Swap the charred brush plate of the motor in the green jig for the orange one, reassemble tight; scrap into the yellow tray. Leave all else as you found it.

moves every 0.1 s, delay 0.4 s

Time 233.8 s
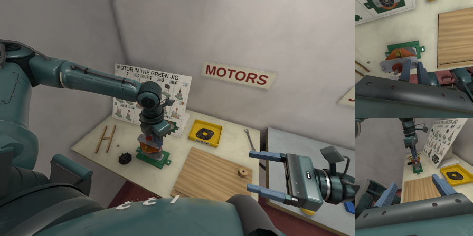C544 R555594294414531540542500591092e635561206 L488612328501600500576499435017e415535324 E524544

L500500500500442500500e501499500
L499500500500442501500
L500500500500442501500
L500500499500442500500
L500500500500441500500e501500500
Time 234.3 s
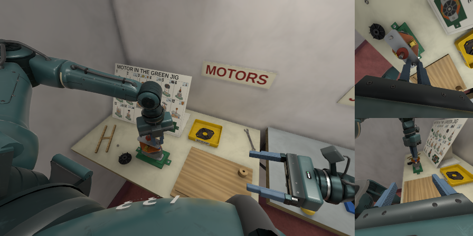C544 R554593294414531540542500591092e635561206 L488611328500600501593499538017e415535324 E524544

L500501500500442501500
L500500500500442501500
L500500500500441500500e498501499
L500500500500442500500
L500500500500442501500
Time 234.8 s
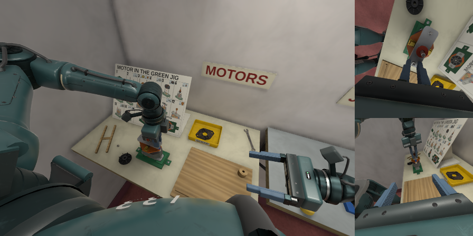C544 R555594294414531540542500591092e635561206 L488612328500600500509500600017e415536324 E524544

L500500500500442501500e499501500
L500500500500442500500
L500499500500442500500e498499499
L500500500500442501500
L500500500500441501500
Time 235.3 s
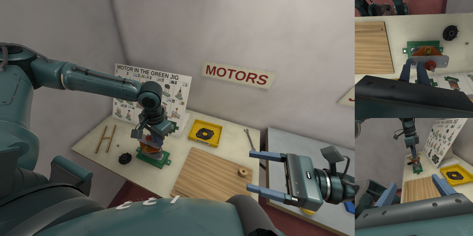C544 R554594294414531540542500591092e635561206 L488612328499600500416500554017e415537324 E524544

L500500500500442501500e500501500
L500500500501445500483
L501500500501466500500
L500500500500488500500
hold
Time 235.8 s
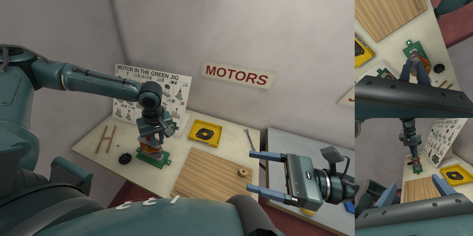C544 R555594294414531540542500591092e635561206 L488612328500600499413499451017e415538324 E524544

L500500500500504500500
L500500500500524500500
L500500500500544500500e503496501
L500500500500554500500
L500500500499556500500
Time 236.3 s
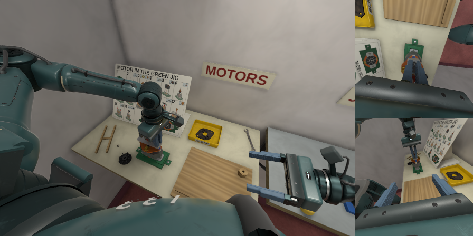C544 R555594294414531540542500591092e635561206 L488612328500600500450500414009e414538324 E524544

L500500500499556499500
L500500500500556499500e501497500
L500500500500556499500
L500500500500556500500
L499500500500556500500
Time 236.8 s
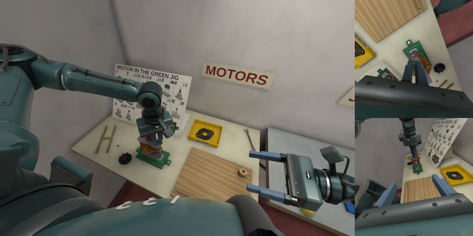C544 R554594294414531540542500591092e635561206 L488612328500600500404499472009e415537324 E524544

L499500500500556500500e501498500
L499500500500556500500
L499500501500556500500
L499500501500555499500e499497499
L499500501500555499500
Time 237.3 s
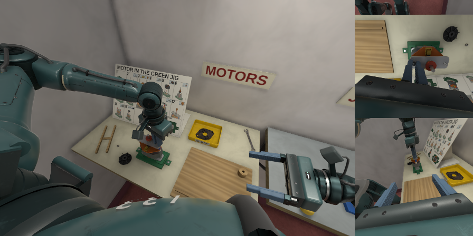C544 R555594294414531540542500591092e635561206 L488612328500600500428500569009e415537324 E524544

L499500501500556500500
L499500501500557500500
L499500501500556500500e500497500
L499500501500556500500
L500500501500557500500
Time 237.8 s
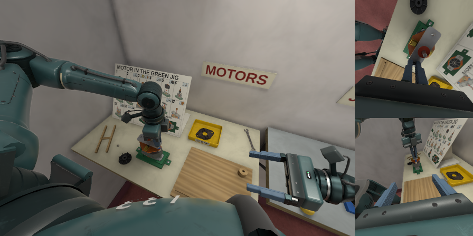C544 R554594294414531540542500591092e635561206 L488612328500600500523500597009e415536324 E524544

L500500501500555499500e501498500
L500500501500556499500
L500500501500556499500
L500500501500556499500e501498500
L500500501500552499500
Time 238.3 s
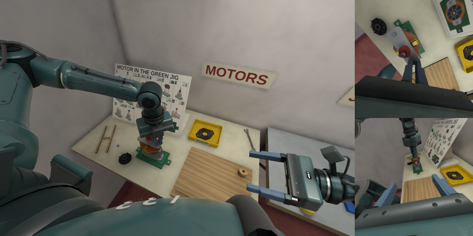C544 R554594294414531540542500591092e635561206 L488612328500600500596500528009e415536324 E524544

L500500501501534499500
hold
L500500500500503500500
hold
hold
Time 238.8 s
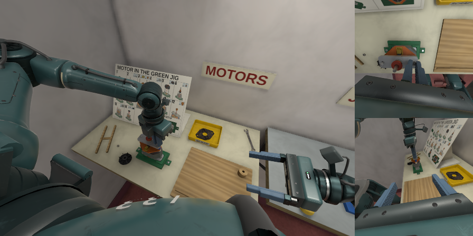C544 R554594294414531540542500591092e635562206 L488612328500600500575500433009e416535324 E524544

hold
L500500501500501500510
hold
L500500500
hold
L500498499500499500500
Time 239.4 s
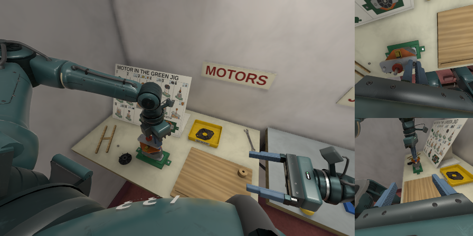C544 R554594294414531540542500591092e635562206 L488612328500600500567500425009e415535324 E524544

L500489500500494500500
L499479500500489500500
L495475502500482500500
L488478504500477500500
L475487508500470500500
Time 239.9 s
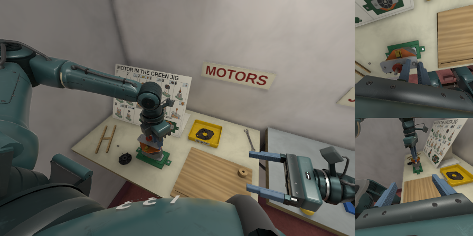C544 R555594294414531540542500591092e635562206 L488612328500600500567500426019e415535324 E524544

L464496512500466500500
L461502513500467501500
L464506512500470501500
L465516512500467500500
L463526512500462500500
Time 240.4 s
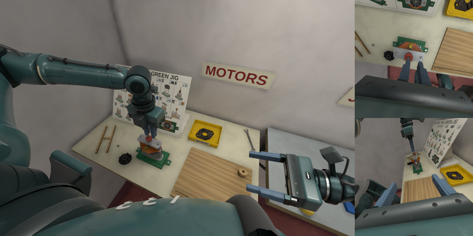C544 R554594294414531540542500591092e635562206 L480601331501600500592499461019e408533318 E524544

L460532513500458501500
L460535513500457501500
L460536514500456501500
L461536513500456501500
L464539512500455500500
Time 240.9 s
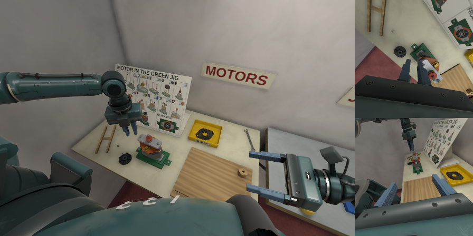C544 R555594294414531540542500591092e635562206 L459610338501600500596499527019e394540305 E524544

L469540510500457500500
L479535506500466501500
L492526503501478501500
L499514501501489500500
hold
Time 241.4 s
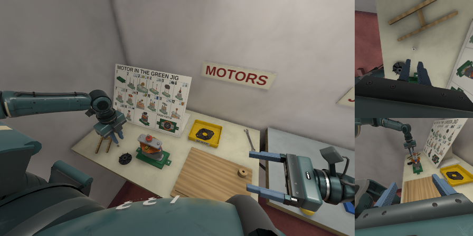C544 R555594294414531540542500591092e635562206 L438631345500600500544500590019e388545297 E524544

L500500500
hold
L500500500
L500502500500499501500
L500505500500498501500
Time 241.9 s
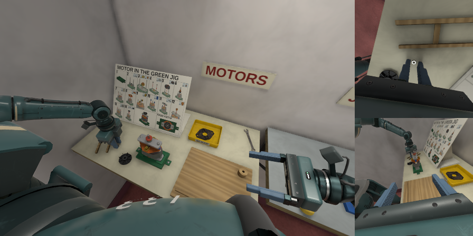C544 R555594294414531540542500591092e635561206 L434640346500600500517500599019e390546299 E524544

L500506500500498500500
L500504501500499500481
hold
hold
hold
L500499500500499499500
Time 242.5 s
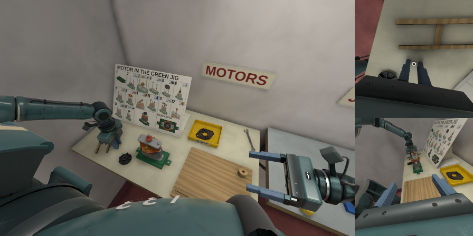C544 R555594294414531540542500591092e635562206 L434642346499600500515500599018e390546300 E524544

L500492499500494499500
L501484499500486500500
L506476499500471501500
L511472498500456501500
L518472495499449500500
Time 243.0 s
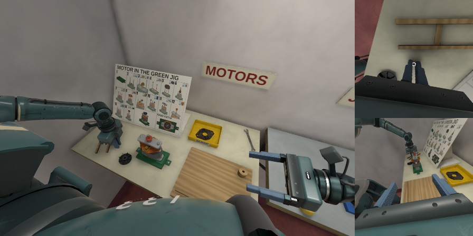C544 R554594294414531540542500591092e635561206 L434642346500600500513500599009e391546300 E524544

L523473493499447500500
L526475493500447501500
L527475493500447501500
L527476493500447500500
L527476493500446500500
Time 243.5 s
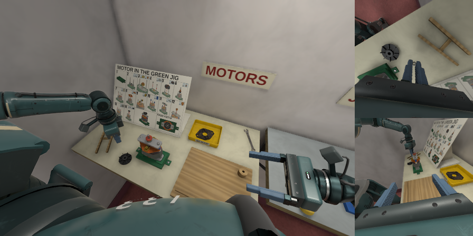C544 R555594294414531540542500591092e635562206 L440628344500600500446500584009e389545297 E524544

Re500501500 L527476493500447500500e509493513
L527475493500446500500
L527476493500447500500
L526479492499447500500
L521490494500447500500
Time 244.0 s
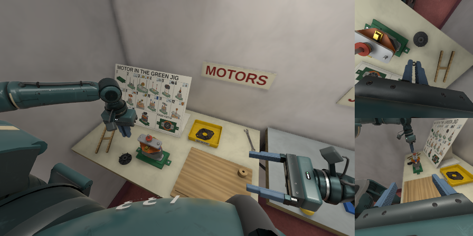C544 R555594294414531540542500591092e635561206 L455614341499600500400499501009e391544302 E524544

L515501496500449500500e510496510
L508510498500461500500
L503512499500474500500
L501509499500487500500
hold
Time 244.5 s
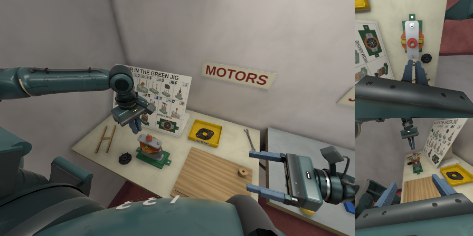C544 R554594294414531540542500591092e635561206 L468605337500600500444500417009e397540309 E524544

L500500500500499500500
hold
hold
L499502501
L499503502
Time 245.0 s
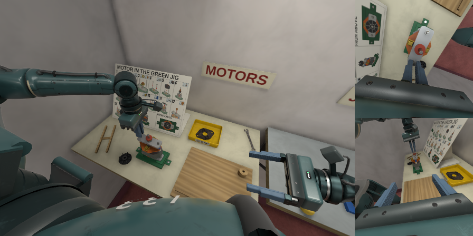C544 R555594294414531540542500591092e635561206 L470608336500600500474500403009e399540311 E524544

L499505501
L500506500
L500507500
L500506501500504500500
L500504501500525500500
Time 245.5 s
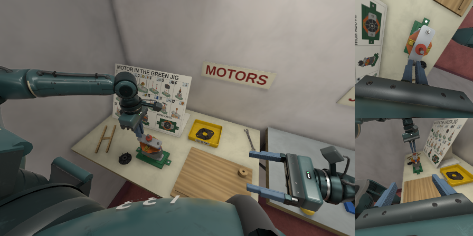C544 R555594294414531540542500591092e635561206 L469609337500600500475500403009e399540311 E524544

L499503501500546499500
L499503501500556499500e500497499
L499503501500558500500
L500503501500560500500
L500503501500560500500
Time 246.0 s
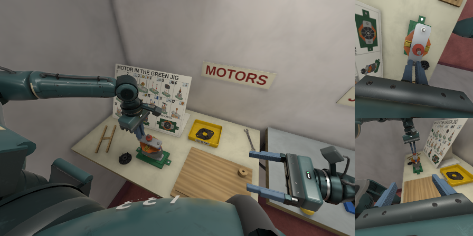C544 R555594294414531540542500591092e635561206 L469611337500600500451500413009e400541312 E524544

L500503501500559500500
L499503501500559499500
L499503501500558499500e501499500
L499503501500558499500
L499503501500559500500
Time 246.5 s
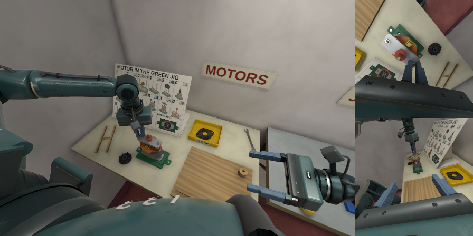C544 R554594294414531540542500591092e635561206 L469611337499600500400499502009e400540312 E524544

L499503501500559500500
Re500501500 L499502501500559499500e500498500
L499502501500559499500
L499502501500559500500
L499502501500559500500
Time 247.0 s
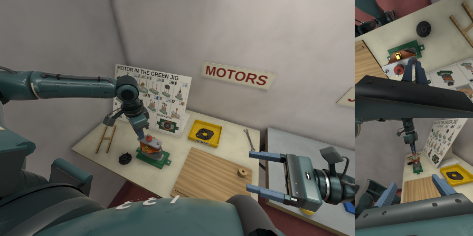C544 R554594294414531540542500591092e635562206 L469612337499600500455500589009e400541312 E524544

L499502501500559499500e500498499
L499502501500559499500
L499502501500559499500
L499502501500559499500
L499502501500559499500e501498500
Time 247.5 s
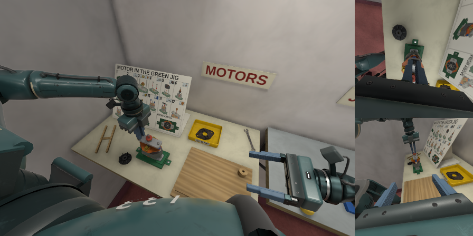C544 R554594294414531540542500591092e635562206 L469611337500600500559500581009e400541312 E524544

L499502501501559499500
L500502501501559499500
L500502501500556499500
L500502501500536500500
hold
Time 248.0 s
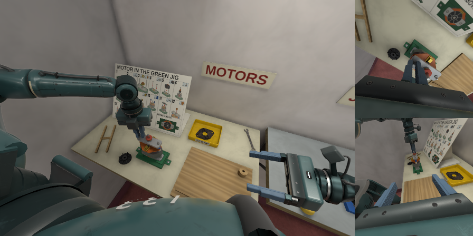C544 R555594294414531540542500591092e635561206 L469611337500600500599500486009e400540312 E524544

hold
hold
L500501501500500500510
L500501501500500500508
hold
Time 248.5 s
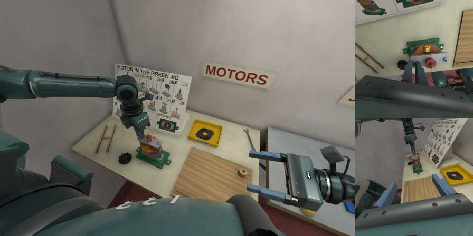C544 R555594294414531540542500591092e635561206 L469611337500600500571500430009e400540312 E524544

hold
L500500500500488500500
L500500500500464500500
L499500501500447500500e500498499
L500500500500442500500
L500500500500442501500
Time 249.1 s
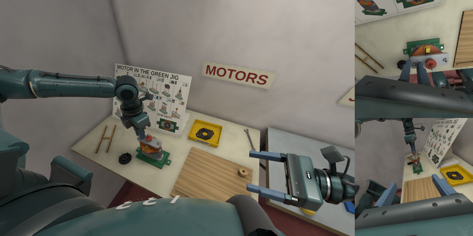C544 R554594294414531540542500591092e635561206 L469612337500600500571500430017e400540312 E524544

L500500500500441501500
L500500501500442501500e501500501
L500500500500442501500
L500500500500442501500
L500500500500441500500e501499500
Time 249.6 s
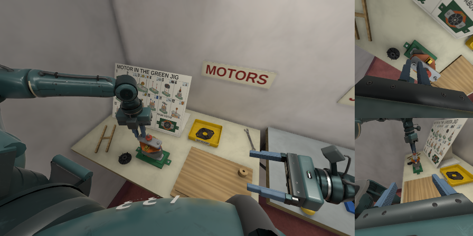C544 R555593294414531540542500591092e635561206 L469611337500600500599500511017e400540312 E524544

L500500500501441500500
L500499500500442501500
L500500499500442501500
L500500500500441500500e501500500
L500500500500442500500
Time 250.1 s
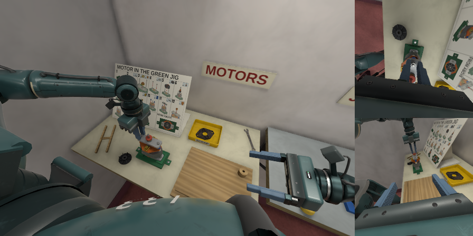C544 R555594294414531540542500591092e635561206 L469612337500600500547500588017e400540312 E524544

L500500500500441500500
L500500500500442501500
L500500500500442501500e500498500
L500500500500441500500
L500500500500441500500
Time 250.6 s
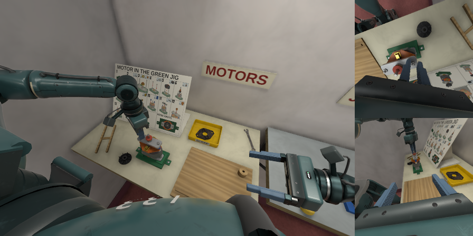C544 R555594294414531540542500591092e635561206 L469612337500600500434500575017e400540312 E524544

L500500500500442501500
L500500500500442501500e500498500
L500499500500442500500
L500499500500442500500
L500501499500455500483
